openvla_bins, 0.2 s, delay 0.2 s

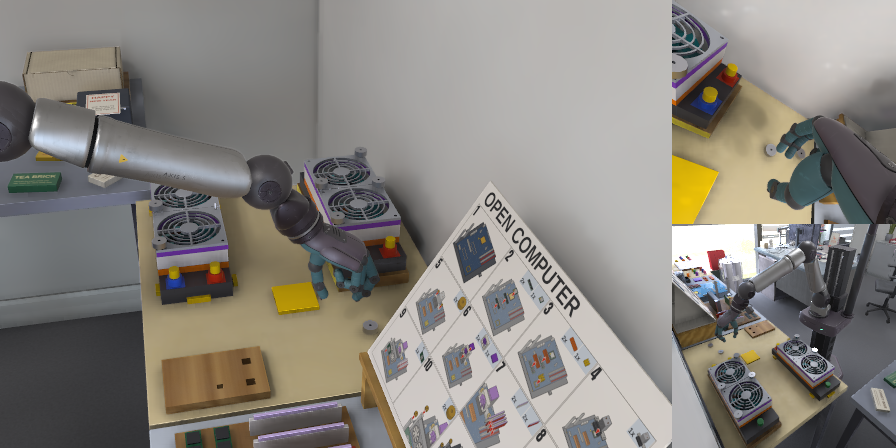R 6 104 1245, -3 84 54, 99 -3 10, 36, tips 15 21 124, 24 72 125, 6 72 125, -10 40 66, -21 39 60. Base. Camera 848, 2 -84 -54

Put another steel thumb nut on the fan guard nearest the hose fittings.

151 145 119 129 122 125 96 128 128 128 128 128 128 128 128 128 128 128 128 128 128 128 128 128 128
